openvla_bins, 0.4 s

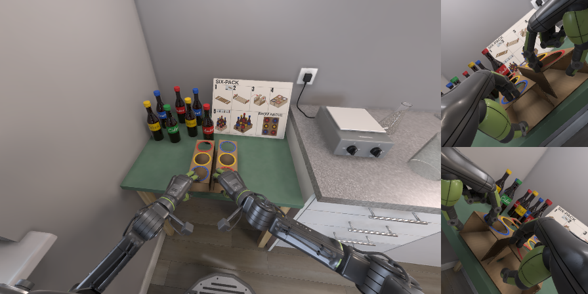R -3 147 632, -28 27 92, -43 -90 13, 44, tips 15 17 124, 24 76 125, 6 77 125, -10 40 66, -22 39 60. L -106 155 638, 21 21 95, -31 94 -14, 44, tips 15 -17 124, 24 -76 125, 6 -76 125, -10 -40 66, -21 -39 60. Base. Head 6 45. Camera 627, 0 -71 -71

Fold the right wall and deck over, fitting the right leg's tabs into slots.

128 129 129 128 128 128 116 128 128 128 128 128 128 128 127 128 128 128 128 128 128 128 128 128 128 128 128 128 78 128 128 128 128 128 128 128 128 128 128 128 128 128 128 128 128 128 128 128 128
